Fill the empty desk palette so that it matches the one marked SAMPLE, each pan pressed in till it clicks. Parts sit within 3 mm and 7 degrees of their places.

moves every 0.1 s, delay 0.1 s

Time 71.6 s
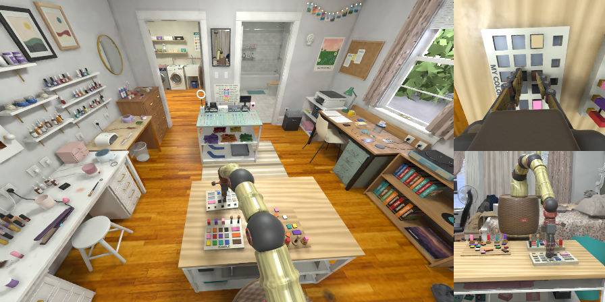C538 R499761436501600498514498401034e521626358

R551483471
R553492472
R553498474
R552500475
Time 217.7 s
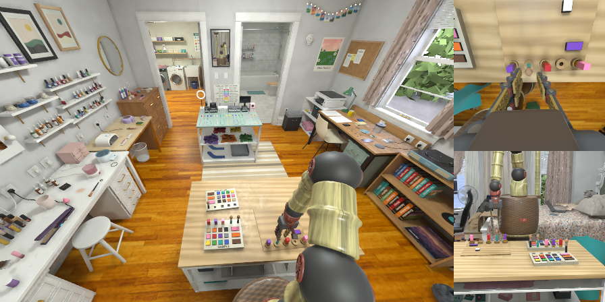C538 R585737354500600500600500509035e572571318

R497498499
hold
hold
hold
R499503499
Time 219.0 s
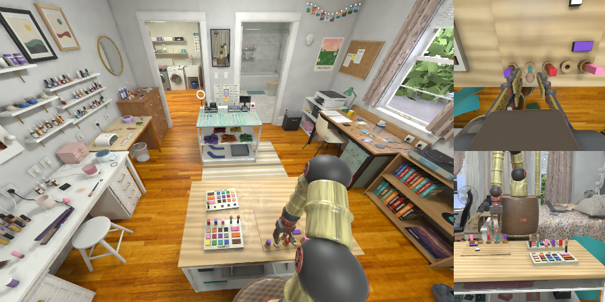C538 R584747353500600500600500509035e573578324

hold
hold
hold
hold
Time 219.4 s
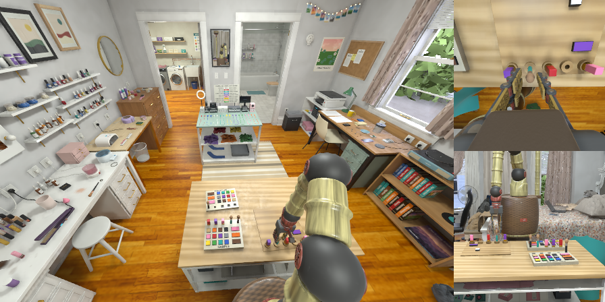C538 R584747354500600500600500509035e574578325

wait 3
R500499499500500500476
hold
hold
Re500501508
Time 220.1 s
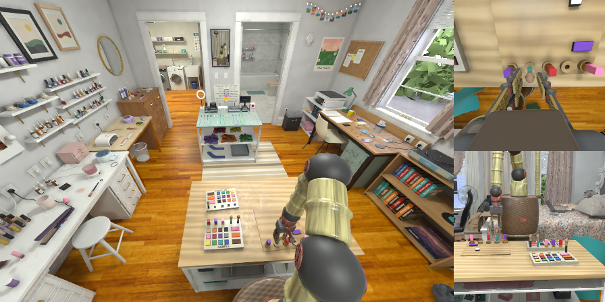C538 R584747353500600500600500509035e574578326

hold
hold
hold
hold
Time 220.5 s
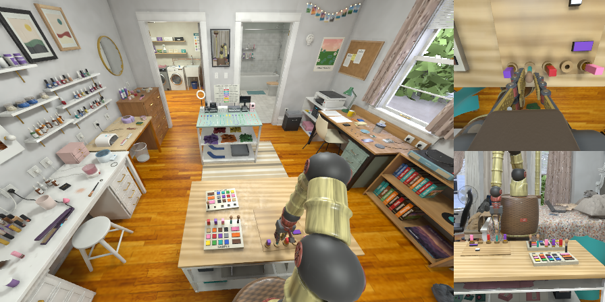C538 R584747353500600500600500509020e574578326

hold
hold
R499494499
R499485499
R498476500
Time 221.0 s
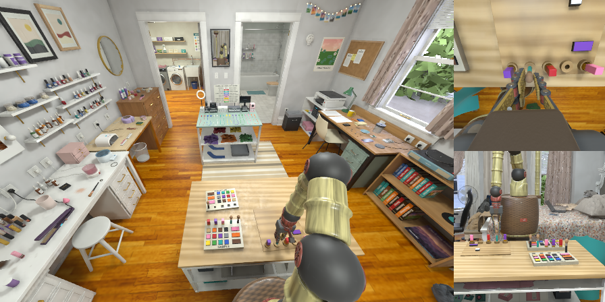C538 R584746353500600500600500509019e574577326

R495470502
R485471511
R472475523
R461483533
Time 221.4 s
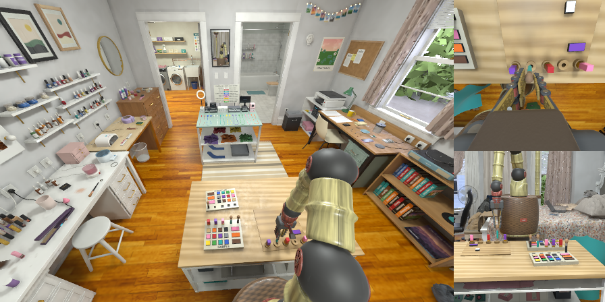C538 R582736356500600501600500509019e570569321

R456491538500499500500
R454497537
R454499536
R455498536
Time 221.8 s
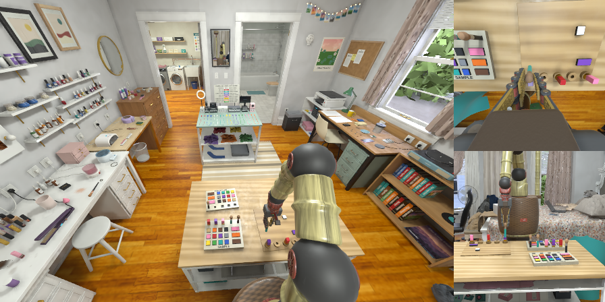C538 R566732369501600499599499510019e558569325

R455499536
R454499537501499501500
R454499537
R454499537
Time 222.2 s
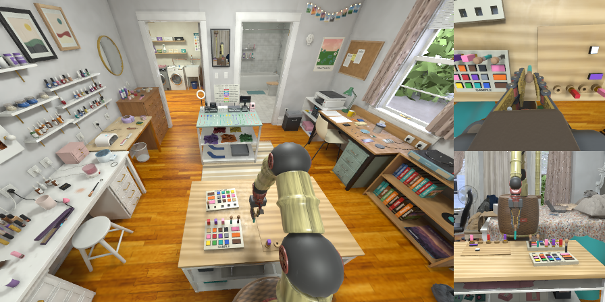C538 R547732384501600500599499510019e547573331

R455499537
R455499537500499501500
R455499537
R456499538
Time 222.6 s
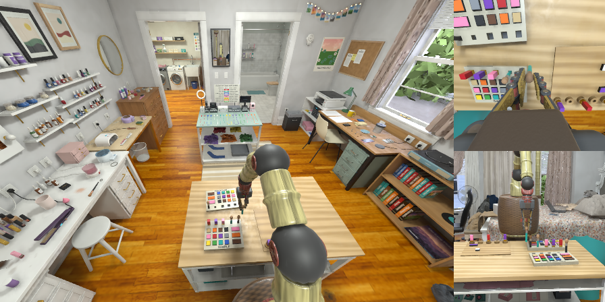C538 R529732399501600499599499511019e537579337

R456499537
R455499535
R452499532
R449499524501499500500
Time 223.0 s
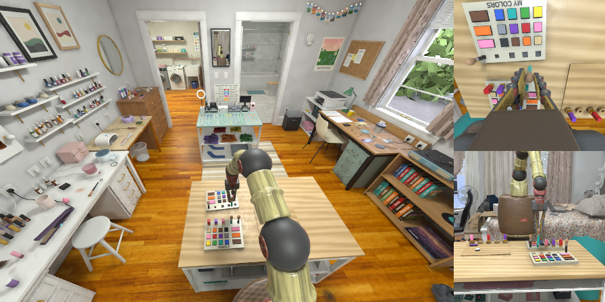C538 R513732413500600499599500512019e527588343

R446499513
R449499503
R456501495501499501500
R470503493
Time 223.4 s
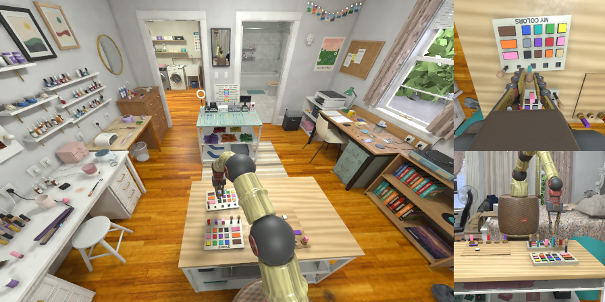C538 R489732421501600499599499512019e516595345

R486506495
R498506499
hold
hold
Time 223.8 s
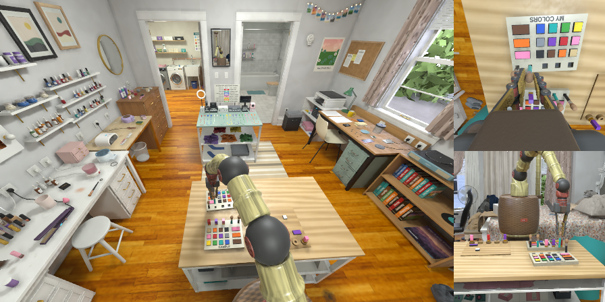C538 R481735420501600499599499513019e512598345

hold
hold
hold
hold
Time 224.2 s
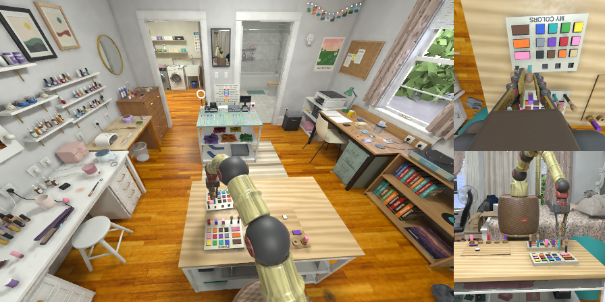C538 R481735420500600500599500513019e511598345

R503498499
hold
hold
hold
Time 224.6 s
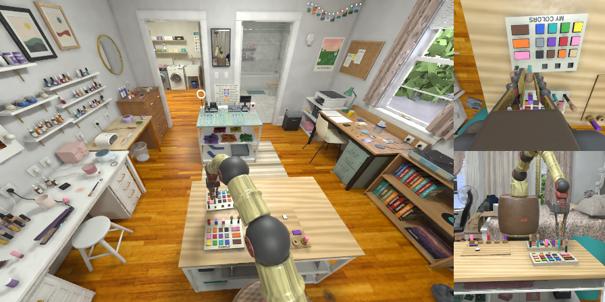C538 R481735420500600499599500513019e512598345

hold
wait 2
R502508494
R502517490
R502520491
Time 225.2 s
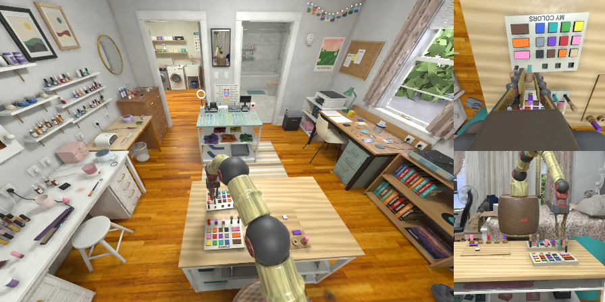C538 R481736419500600500599500513019e512598345

R501514496
R502511499
R502509499
R502504499
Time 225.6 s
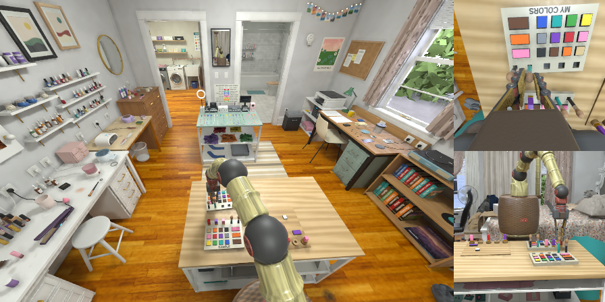C538 R481744417500600499599500513019e511602346

hold
hold
hold
R501504499
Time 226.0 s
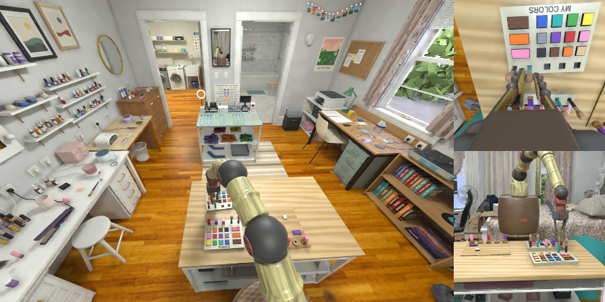C538 R481745417500600500599500513019e511603347

R501509500
R501508499
hold
hold
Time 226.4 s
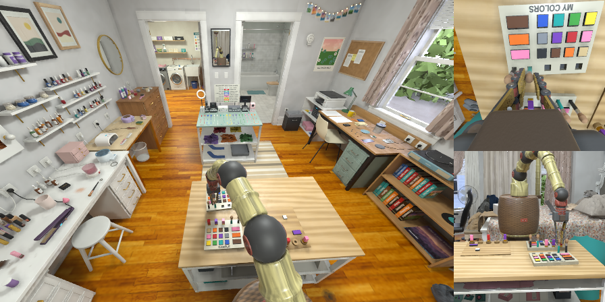C538 R481747418501600499599500513019e510605347

R501500498500500500516
hold
hold
R502500499500500501500
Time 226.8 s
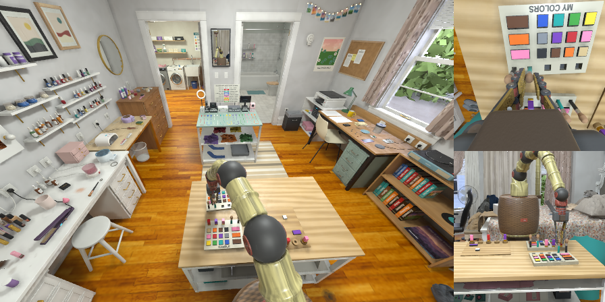C538 R481747418501600500599499513020e510605348

hold
hold
hold
hold
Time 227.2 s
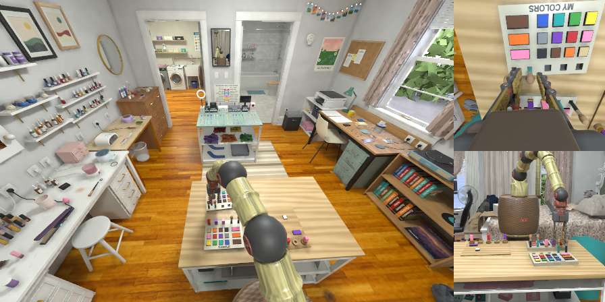C538 R482748417500600500599500513035e511605347

R500492499
R500482499
R503473499
R509470496
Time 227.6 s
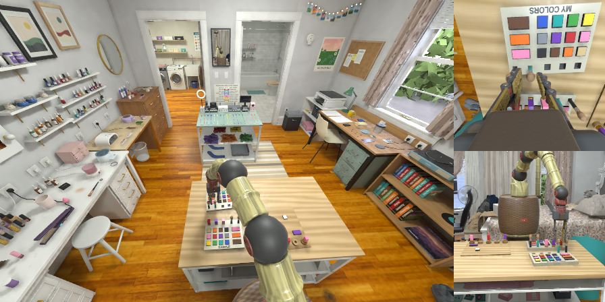C538 R481744417500600500599500513035e511603346

R521474491500501500500
R537482485
R549490480
R554495478
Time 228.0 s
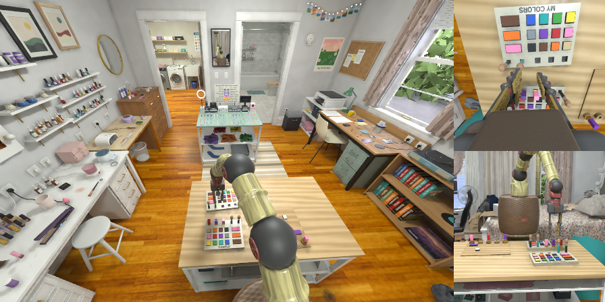C538 R492735413500600501599500512035e516593343

R554497477
R553499477
R552498478
R553498478499501499500
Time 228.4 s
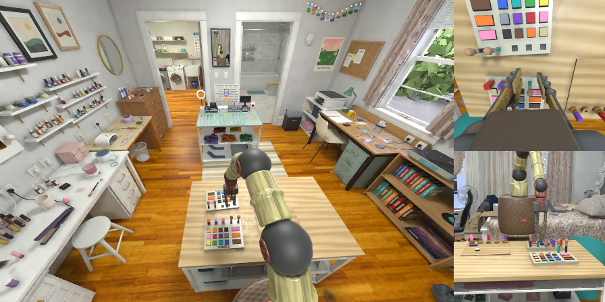C538 R513735405499600500599500512035e527585340

R553498477
R553499477
R553498477
R553498478
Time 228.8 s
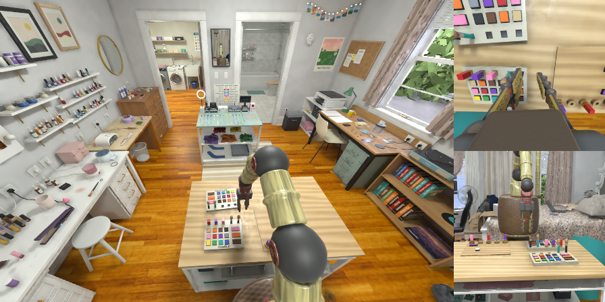C538 R534735396500600500599500512035e538580337

R553498478500501500500
R553499478
R552499477
R552498478
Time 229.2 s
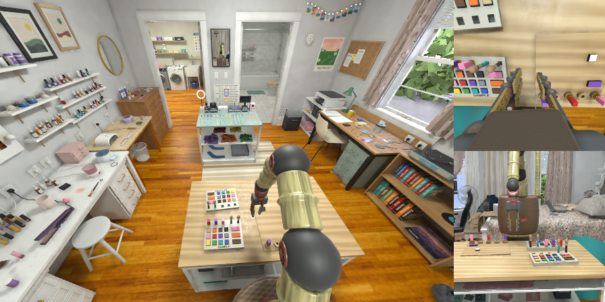C538 R555735387499600500599501511035e551577334

R552498478
R552498478
R552498478500501499500
R552498477
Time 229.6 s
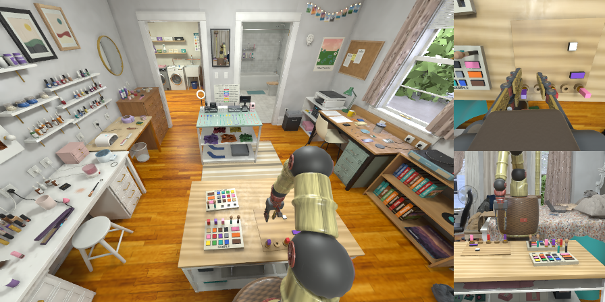C538 R576735379499600500599501511035e564575329

R552499477
R551499478
R551498478
R552498478
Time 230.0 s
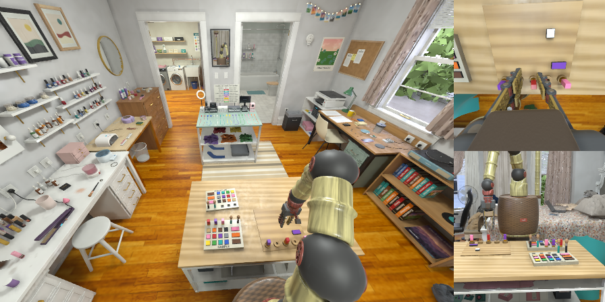C538 R597735370499600500600501510035e576574325

R552498478500501499500
R552499478
R548500479
R542501482
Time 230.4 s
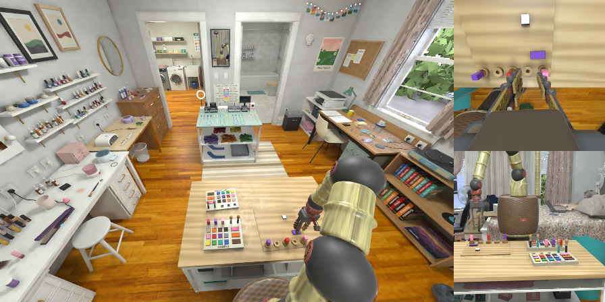C538 R616735363499600501600501509035e589575319

R530503488
R515505494
R503504498
hold
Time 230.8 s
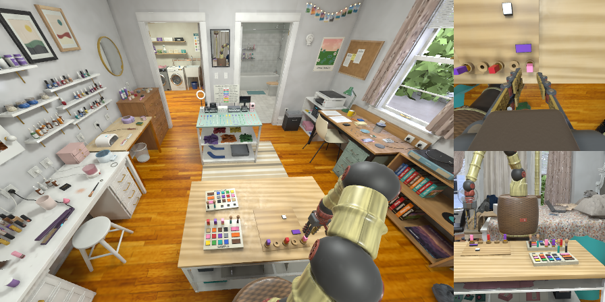C538 R629737358499600500600501509035e596578316

hold
R500498499
hold
R500499499
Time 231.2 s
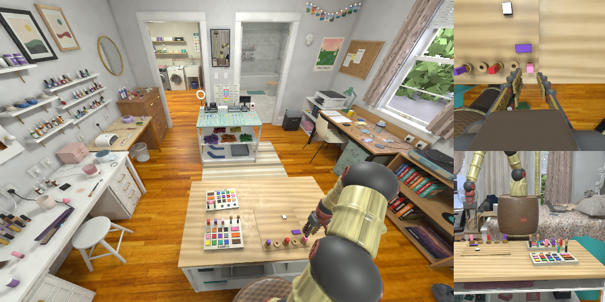C538 R629738358500600500600500509035e596578316

hold
R497499499
hold
hold
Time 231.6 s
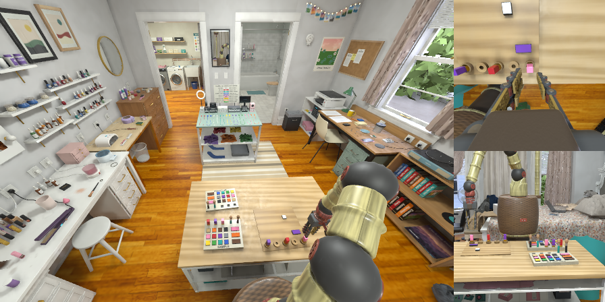C538 R629738358500600500600500509035e596578317

hold
R500506499
R501515499
R500524498
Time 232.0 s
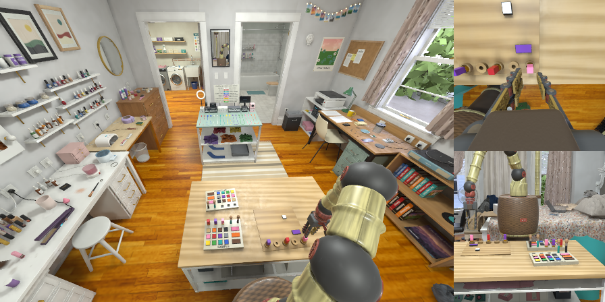C538 R629739358500600500600500509035e596579317

R500527499500499500500
R499526499
R498521498
R499514498
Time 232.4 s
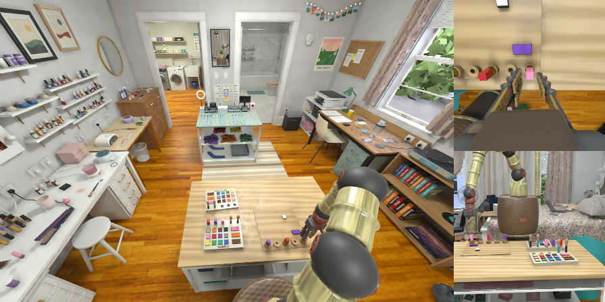C538 R629750358500600500600500510035e600587321

R499509498
R499504498
hold
Re503501507
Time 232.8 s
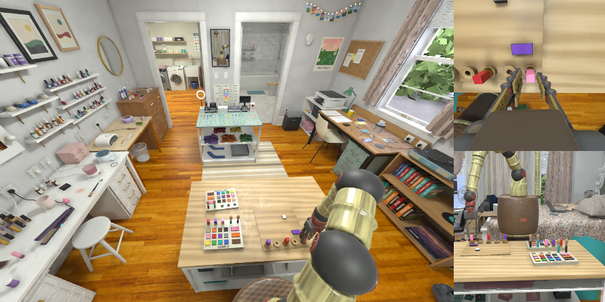C538 R628755357500600500600500510035e601591323

hold
hold
R499499499
hold
hold
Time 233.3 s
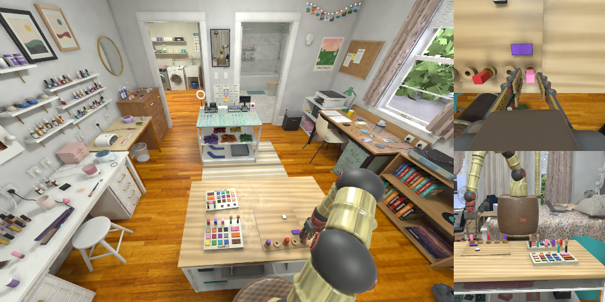C538 R628755357500600500600500510035e602591323

hold
hold
hold
R500498499500500500475
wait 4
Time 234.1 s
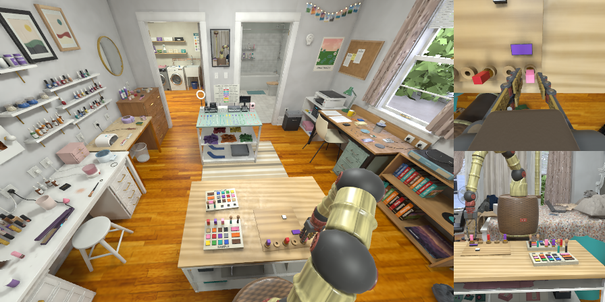C538 R629755357500600500600500510034e602591323

hold
hold
hold
hold
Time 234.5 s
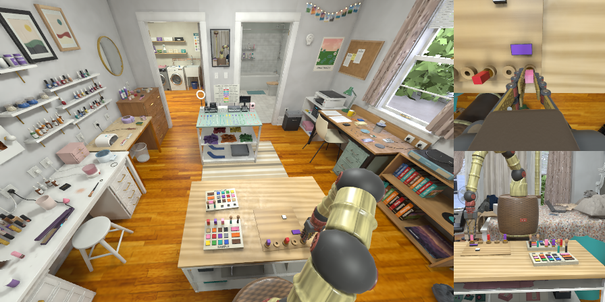C538 R629755358500600500600500510020e602591323

hold
R499494499
R499485499
R495479501
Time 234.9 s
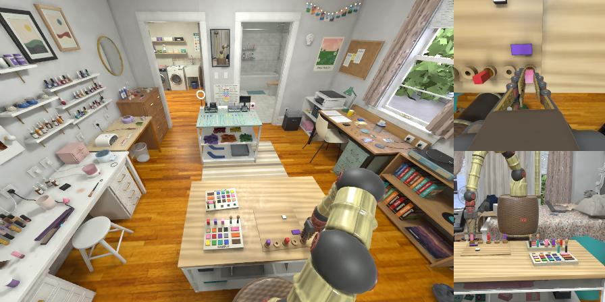C538 R628754357500600500600500510019e601590323

R487478504
R474482510
R461488517
R452494522
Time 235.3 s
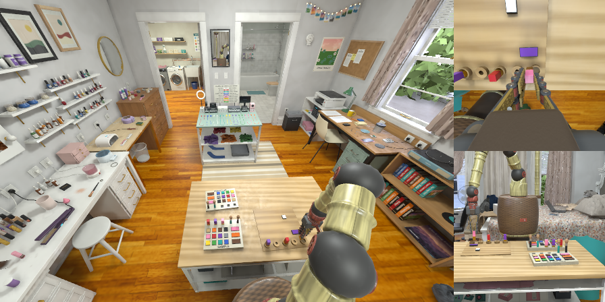C538 R622746361500600500600500510019e596584323

R449498523
R450498523
R450498522
R450498521501499501500
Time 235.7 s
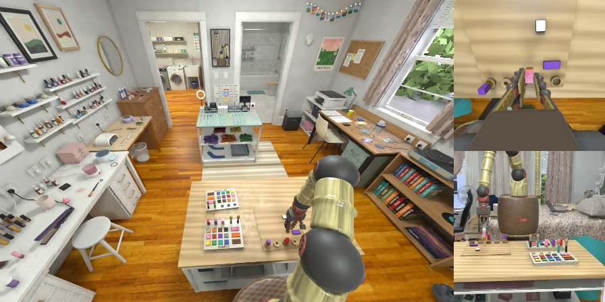C538 R602746370501600499600499510019e584583328

R450499521
R450499522
R450499523
R449498523
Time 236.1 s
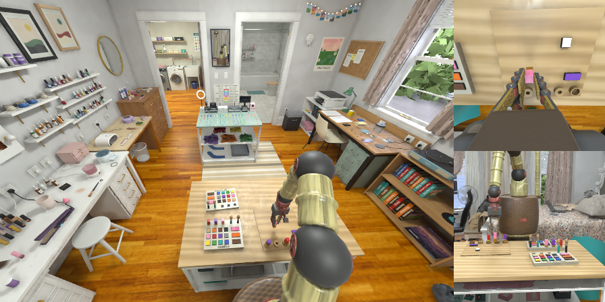C538 R584746378500600500599500511019e571583334

R449498523500499500500
R450498523
R450499523
R450499522
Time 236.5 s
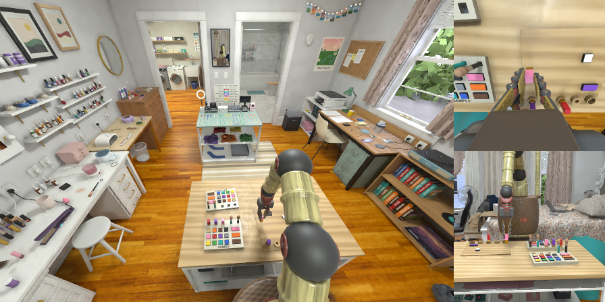C538 R562746389501600499599499512019e558584339

R449498523
R450498523
R450498523
R450499522
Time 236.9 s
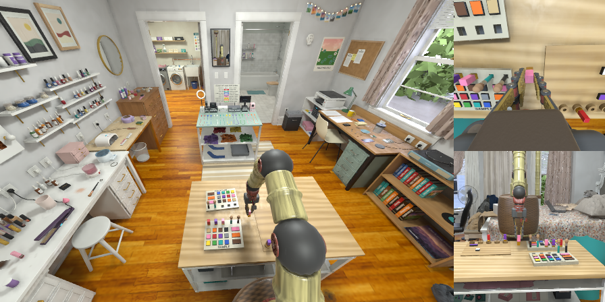C538 R541746398501600499599499512019e545588342

R450498523501499501500
R451499523
R451499523
R451499523
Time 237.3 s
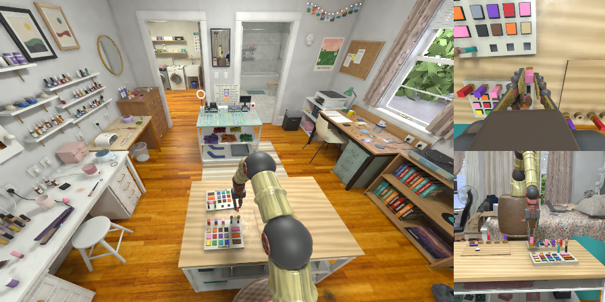C538 R521746408501600499599499513019e533592345

R451499522
R454499521
R460501518
R472503513
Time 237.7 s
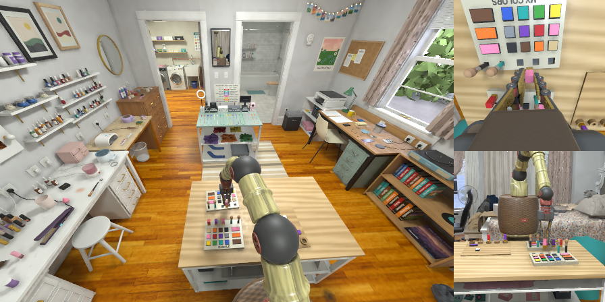C538 R501746416501600499599500513019e522599348

R487506506
R498505501
R502502499
hold
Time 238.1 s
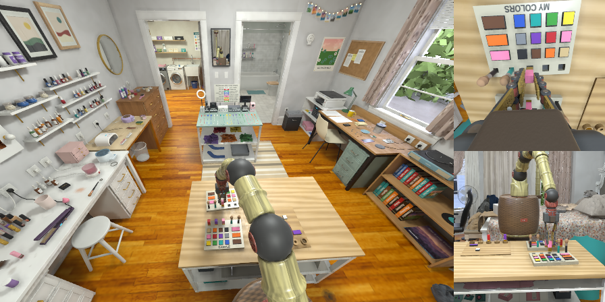C538 R496749419500600500599500513019e519604349

hold
hold
hold
hold
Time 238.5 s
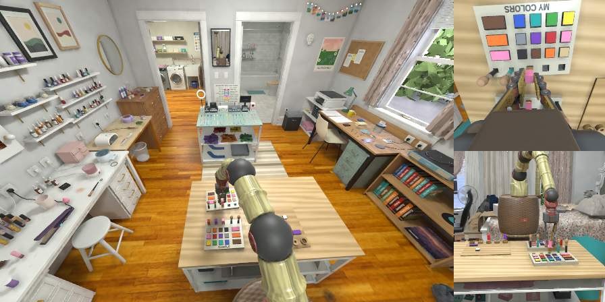C538 R496749419500600500599500513019e518604349

R503497499
hold
hold
hold
